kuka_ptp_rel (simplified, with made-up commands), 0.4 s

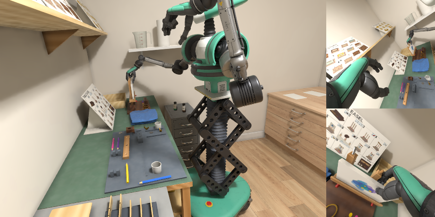R joints 12 57 22 76 65 -72 -23, 471 -612 995, 6 2 -100, 100 -3 6, 6, tips 15 36 124, 23 57 126, 7 57 125, -10 43 56, -21 38 54. L joints 30 59 41 120 117 -98 -8, 301 302 1326, 30 -40 -87, -51 71 -50, 57, tips 15 -11 124, 23 -83 126, 6 -82 126, -10 -40 66, -21 -39 59. Torso joints 317. Base. Camera 488 1039 1315, -16 -93 -34, -98 19 -8

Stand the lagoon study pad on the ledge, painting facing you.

R: PTP_REL {A1 0.08, A2 0.01, A3 -0.07, A4 -0.09, A5 0.01, A6 0.02, A7 -0.04}
R: GRIP(12.8)
R: SET_thumb({thumb_x -1.9, thumb_y -21.3, thumb_z 6.1})
R: SET_index({index_x 1.3, index_y 12.7, index_z 3.4})
R: SET_middle({middle_x 1.1, middle_y 11.8, middle_z 3.0})
L: PTP_REL {A1 0.01, A2 0.03, A3 -0.07, A4 0.00, A5 -0.01, A6 0.05, A7 0.00}
